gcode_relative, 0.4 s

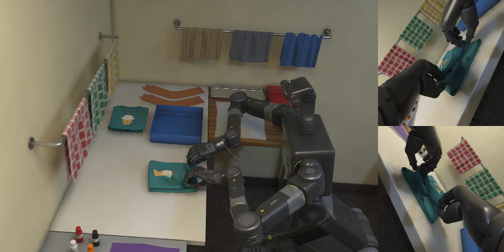R 513 -79 39, 58 0 -82, 69 53 49, 2, tips 13 41 122, 22 56 125, 4 61 125, -13 61 122, -29 63 111. L 516 66 39, 58 1 -82, -70 53 -49, 6, tips 15 -41 122, 22 -62 125, 4 -62 125, -13 -63 123, -28 -64 110. Base. Camera 507 1428 1246, 2 -83 -55, -100 -5 4

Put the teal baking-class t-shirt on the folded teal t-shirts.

T1 G91 G1 X-5.8 Y-1.8 Z0.0 A0.1 B5.3 C0.0 S30.5
T1 M100 (thumb) 0.0 -2.4 0.1
T1 M100 (index) 0.0 2.6 0.1
T1 M100 (middle) -0.2 1.7 0.0
T1 M100 (ring) 0.9 1.3 0.0
T1 M100 (little) 0.5 2.4 -0.6
T2 G91 G1 X-6.6 Y1.5 Z0.4 A0.2 B5.3 C0.1 S31.1
T2 M100 (thumb) 0.2 1.8 0.0
T2 M100 (index) -1.2 -1.0 0.1
T2 M100 (middle) 0.0 -1.1 0.3
T2 M100 (ring) 0.2 -2.9 -0.8
T2 M100 (little) 0.7 -3.9 0.1
